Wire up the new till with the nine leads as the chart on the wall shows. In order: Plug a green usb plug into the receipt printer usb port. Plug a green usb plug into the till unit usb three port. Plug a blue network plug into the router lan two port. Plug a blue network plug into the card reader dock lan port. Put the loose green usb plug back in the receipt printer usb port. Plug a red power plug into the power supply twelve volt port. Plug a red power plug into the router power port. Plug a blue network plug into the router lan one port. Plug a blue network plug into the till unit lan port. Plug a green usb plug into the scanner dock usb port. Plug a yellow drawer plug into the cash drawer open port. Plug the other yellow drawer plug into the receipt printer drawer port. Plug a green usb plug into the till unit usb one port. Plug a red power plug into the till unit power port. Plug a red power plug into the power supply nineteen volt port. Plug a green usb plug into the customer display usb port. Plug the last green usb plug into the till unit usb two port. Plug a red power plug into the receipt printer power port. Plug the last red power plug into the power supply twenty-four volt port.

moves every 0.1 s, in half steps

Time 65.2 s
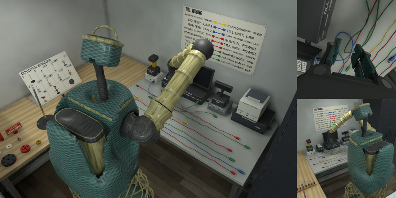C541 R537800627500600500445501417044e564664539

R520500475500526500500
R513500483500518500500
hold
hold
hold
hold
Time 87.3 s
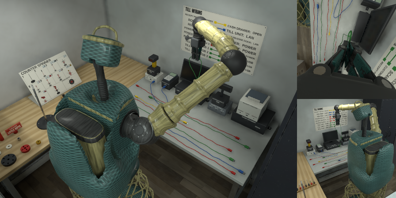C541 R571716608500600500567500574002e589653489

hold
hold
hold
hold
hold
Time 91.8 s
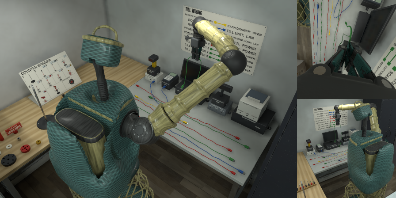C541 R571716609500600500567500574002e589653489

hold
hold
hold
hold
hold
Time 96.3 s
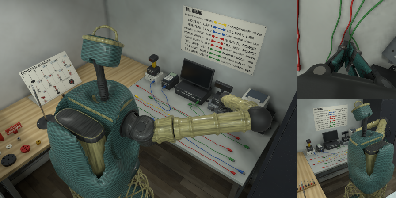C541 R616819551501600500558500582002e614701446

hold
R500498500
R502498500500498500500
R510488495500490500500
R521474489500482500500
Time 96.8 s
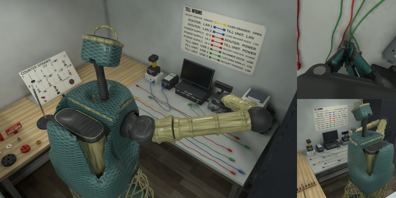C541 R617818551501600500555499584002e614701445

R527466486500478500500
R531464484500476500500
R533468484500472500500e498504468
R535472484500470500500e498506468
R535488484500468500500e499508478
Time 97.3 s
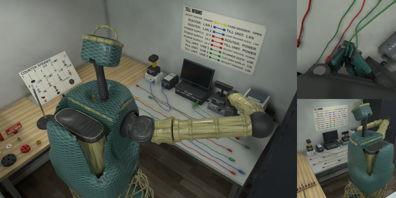C541 R624810546500600501536499593002e613701437

R533506482498468500500e501512486
R529526484498468500500
R525538487500472498500
R519540489500476498500
R515534491500480500500
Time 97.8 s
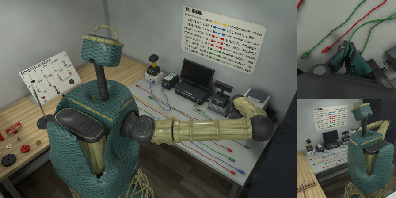C541 R632815542500600500508500600002e614704435

R508518494500488500500
R500506500
hold
hold
R498498500500500500519
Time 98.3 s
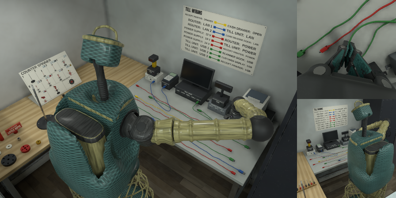C541 R634819541500600500500500600002e614705436

hold
hold
hold
R500496502
R500480502
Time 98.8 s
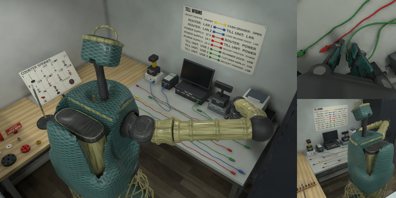C541 R634819541500600500500500600022e614705436

R496464504500502500500
R481454517502512500500e498492498
R466452536502520502505
R450468557500526504500
R440488571500526504506
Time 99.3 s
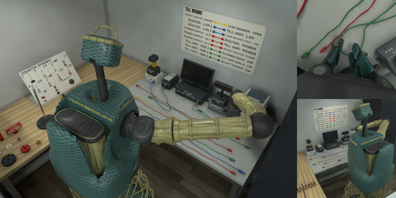C541 R628809549499600501514499599027e614701439

R433500576502526504500e501486576
R433502578502526504503e499490576
R433502576502524504500e497490578
R433504578502524504503
R433502580502524504500
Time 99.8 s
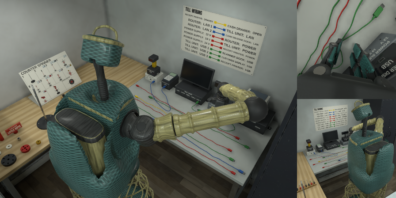C541 R610809570496600503537499593035e614697461

R433504578502524504503e487490583
R438504572502526502500e488496571
R446506561502526502500
R461512546502518502500
R474514531502508502500
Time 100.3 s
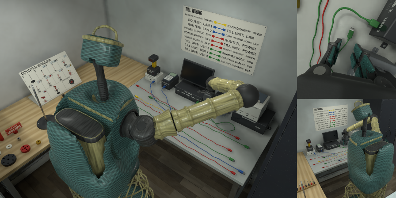C541 R596811588494600504555499583038e610695481

R487508515502504502500
R496502504
hold
hold
R500512498500502500493
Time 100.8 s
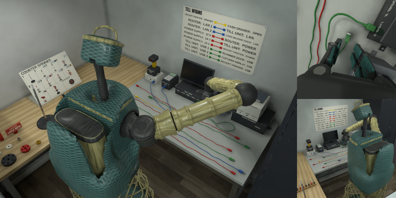C541 R594813591493600505558499582038e610695483

R500526496500504500489
R500534494500504500500
R500534496e504518502
R498530498e504520502
R498524500
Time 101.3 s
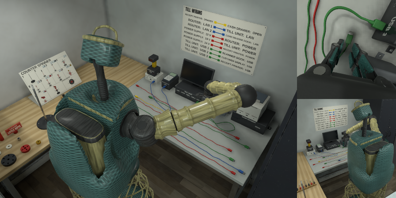C541 R594821590493600506560500580027e611699485

R498514500500502500500
hold
R496502502500500500497
R498502502500500500481
R498502502
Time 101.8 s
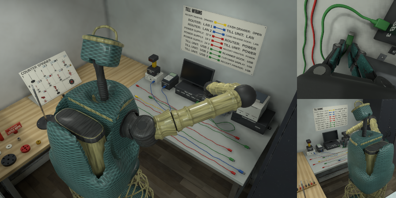C541 R594823590493600505560500580015e610700486

hold
hold
hold
hold
R498482500
R500462500500504500500
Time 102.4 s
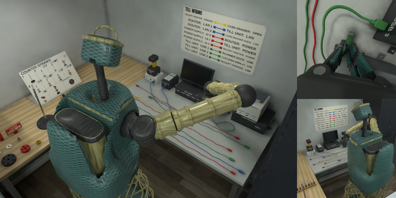C541 R594820590493600506561499579015e610699485

R502448496500516500500
R507444488500528500500e500470472
R517446481500534500500e502472460
R526456469500536500500e505478452
R532468460500538500500e505482446
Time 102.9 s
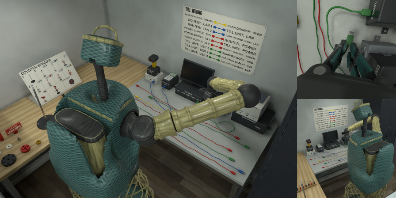C541 R597808586495600508578499562015e611692476

R541476452500538500500e505486442
R545482447500536500500e506490436
R548486441498536500500e506496432
R548488441498538500500e506500432
R550488441500538500500e504500432
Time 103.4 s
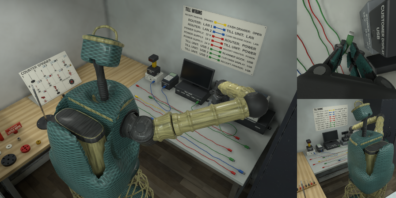C541 R611803569498600509596499527015e612690458

R550486443500538500500e502502434
R548486441498538500500e500504434
R548486441498536500500e498504436
R550488441500536500500e498508436
R550488443500538498500e496508436
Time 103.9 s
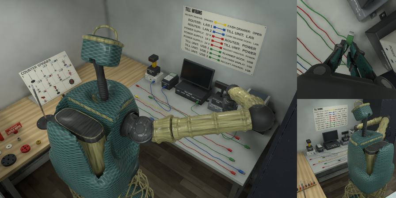C541 R625799552501599510600500492015e611691439

R548488443498538498500e496512440
R548488443498536500500e495518442
R549486447500536500500
R547488455500538500500
R546494465498538500500
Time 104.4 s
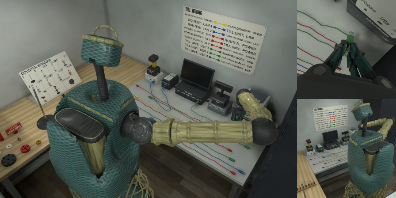C541 R638796537504599509590500457015e610695423

R545498481498536500500
R544500495498534498500
R542502509500530498500e505498524
R531504518500524500500
R515504513
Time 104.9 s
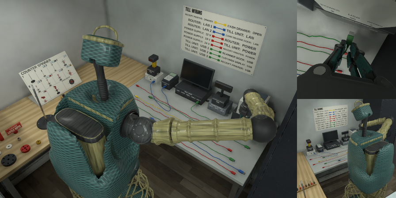C541 R648797537506600507576500434015e610695426

R504500506500504498500
R498498502
hold
R498500502
R498500504
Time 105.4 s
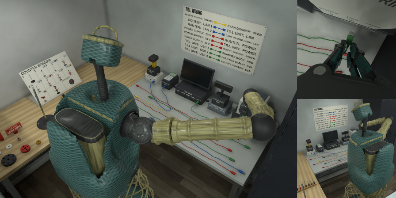C541 R649797538507600507575499434015e610694428

R501500514
R502500526
R504500528500502500500
R509498521
R511498515
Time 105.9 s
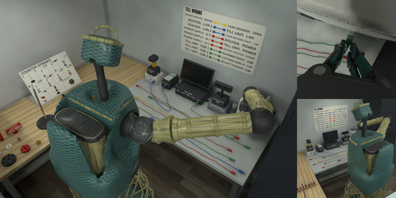C541 R650798543507600507575499433015e611692434

R511498517
R511498521
R513498521
R509500513
R500500502
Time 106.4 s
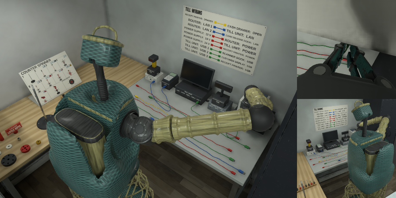C541 R652798546506600506575499433015e611691439

hold
hold
hold
R500498504500500500516
hold
hold
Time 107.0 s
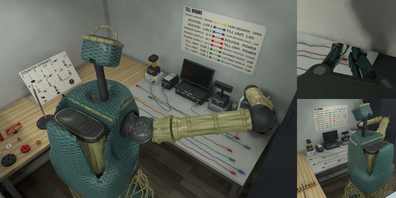C541 R652797546506600506575499433025e611691439

R498500498e500506492
R498494496e501508488
R494480492500502500500
R491468489500506500500
R489464487500518500500
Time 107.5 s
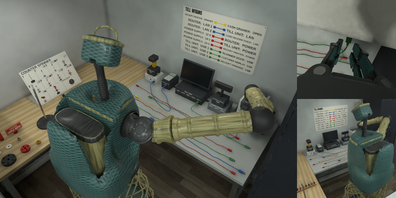C541 R652794545507600506573500432031e611691435

R485466483500528500500
R483474479500534502500
R481480477500538502503
R480488473500538502500e496502472
R480492471500538502504e496506468
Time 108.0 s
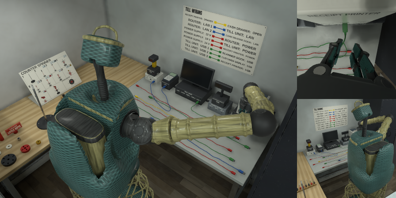C541 R647788539507600505548501412034e609689428

R480496467498538502500e494504466
R478500465498538502500e494506468
R478508469500538502500e496510470
R482514473500538500503e497510476
R485518477498538500500
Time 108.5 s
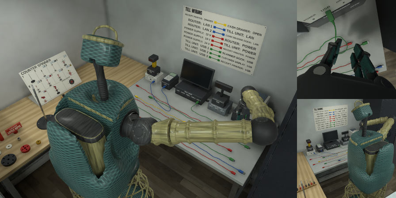C541 R642789531507600503517501401038e607691419

R487522483498536502500
R491526487500536502500
R495528490500538502500
R494530492500538502500e504510506
R496534494500538502500
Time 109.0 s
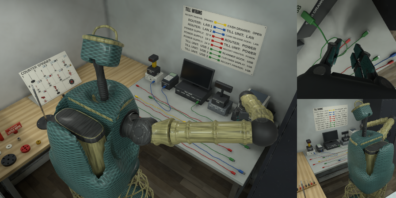C541 R640797526506600499478501402038e608692419

R496538498500538500500
R498538500500538500500
R498542500500538502500
R498540500502536502500
R498536500500532500500e505508514
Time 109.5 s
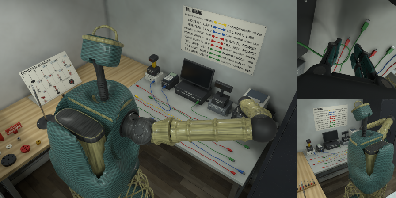C541 R639808526504600498445500417038e609693425

R498526500500524500500
R498514500500512500500
hold
hold
hold
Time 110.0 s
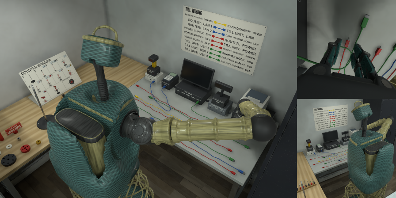C541 R639812526504600497436500423038e610694427

R511506491500502500487
R523516481502502500481
R523526479502502500500
R515534487
R504536496
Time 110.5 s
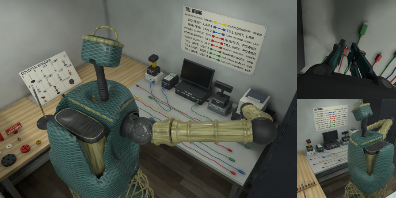C541 R644816522503600498435501424019e610696426

R494532504e505508514
R483518509e505506516
R477504517e503498516
R473498522e501492516
R473500522e501492520
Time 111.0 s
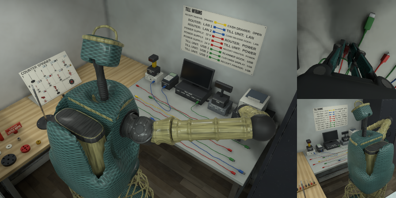C541 R641822525504600498435501424019e611697430

R475502523e503496524
R477504519
R485502509
R494500502
R498500500500500500481
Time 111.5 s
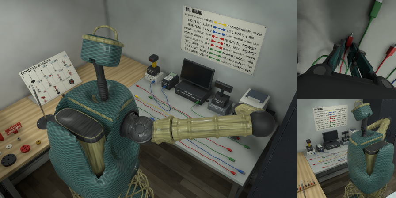C541 R636823529504600498435501424019e612695434

hold
hold
hold
hold
hold
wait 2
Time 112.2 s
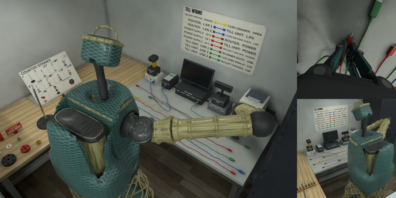C541 R635823529504600498435501424011e612695434

R487494485
R472488468
R461482456e490508435
R459472453e486510425
R468452464500494500500e484508429
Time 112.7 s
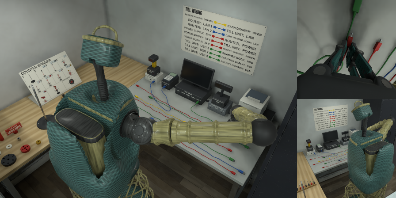C541 R628819520504600498435501424011e609697421

R481430479498484500500e484502439
R490412491498474500500e483498449
R496404500498466500500e484494459
R498400502496462500500e486492465
R498406504496462500500e489490477
